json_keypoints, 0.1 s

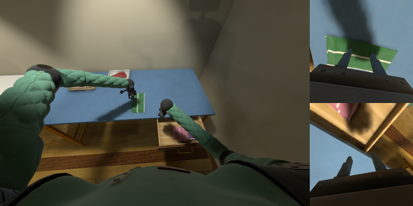R 600 -108 886, 17 3 -99, -72 69 -10, 56. L 825 174 861, 0 0 -100, 100 0 0, 55. Base. Camera 139 -4 1669, 61 -4 -79, -6 -100 0
{"right": {"points": [579.3, -111.5, 1003.8, 626.8, -134.2, 889.5, 572.7, -81.9, 881.7]}, "left": {"points": [824.8, 173.5, 981.0, 862.2, 173.9, 861.0, 787.4, 173.5, 861.0]}, "base": [0.0, 0.0, 0.000]}

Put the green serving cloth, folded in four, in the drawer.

{"right": {"points": [615.9, -89.4, 1004.6, 666.0, -101.1, 889.8, 604.6, -57.4, 883.4]}, "left": {"points": [826.2, 172.5, 976.4, 863.6, 172.7, 856.4, 788.9, 172.4, 856.3]}, "base": [0.0, -0.1, 0.000]}
